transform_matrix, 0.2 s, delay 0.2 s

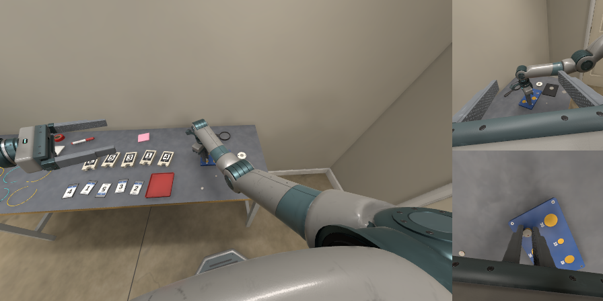R 709 -35 36, 0 0 -100, 67 -74 0, 19. L 543 257 469, 35 -90 -26, -93 -36 -3, 128. Camera 131 -16 797, 62 -16 -77, -25 -97 0
right matrix: 0.739 0.674 -0.002 0.709 0.674 -0.739 0.002 -0.035 0.000 -0.002 -1.000 0.036; gripper: 0.019
left matrix: 0.064 -0.934 0.351 0.543 -0.251 -0.356 -0.900 0.257 0.966 -0.030 -0.257 0.469; gripper: 0.128

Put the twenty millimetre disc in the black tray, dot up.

right matrix: 0.744 0.668 0.007 0.707 0.668 -0.744 0.007 -0.039 0.010 0.000 -1.000 0.042; gripper: 0.014
